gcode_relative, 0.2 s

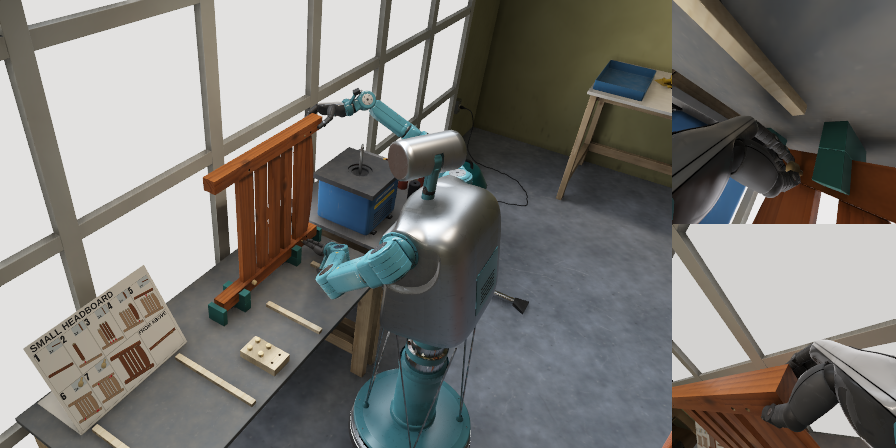R 642 -216 542, 0 94 -34, 100 0 0, 38, tips 16 18 124, 21 71 125, 5 72 125. L 592 -132 74, 100 -3 -1, 3 77 64, 8, tips 16 -32 124, 21 -59 126, 4 -53 123. Base. Camera -380 1364 1474, 40 -70 -59, -85 -53 6

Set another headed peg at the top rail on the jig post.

T1 G91 G1 X0.0 Y0.0 Z0.0 A0.0 B0.0 C0.0 S23.6
T2 G91 G1 X-1.3 Y-0.1 Z-0.1 A0.0 B0.0 C0.0 S0.0
T2 M100 (thumb) -1.1 3.9 2.0
T2 M100 (index) 0.8 -4.1 2.1
